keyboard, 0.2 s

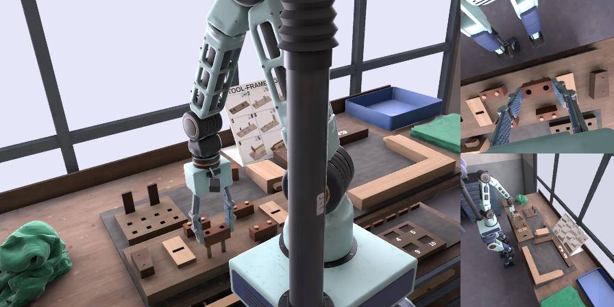R -82 613 860, 1 100 -1, -88 0 -48, 69. Base. Camera 731, -3 43 90, 100 7 0

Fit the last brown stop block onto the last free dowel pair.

> a1 f2 s1 x10
